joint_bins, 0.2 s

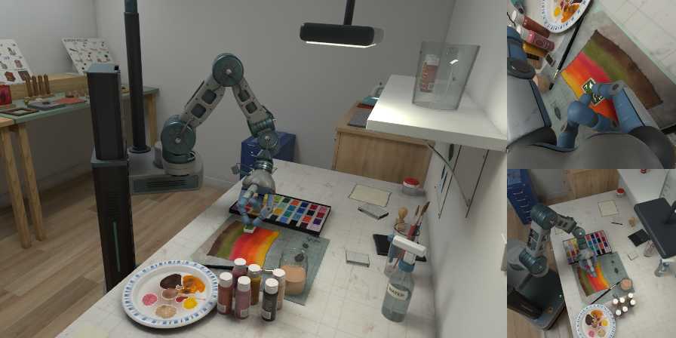R joints 88 -78 28 128 45 33 -85, 253 -411 64, -36 -54 -76, 49 59 -64, 84, tips 0 -126 136, 13 0 159, 0 -23 98, -14 0 158. Torso joints 522. Base. Camera -73 -1317 629, 31 87 -38, 95 -31 6

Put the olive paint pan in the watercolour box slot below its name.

113 117 124 133 124 144 153 134 128 128 128 128 128 128 128 128 128 128 128 128 128 128 128 128
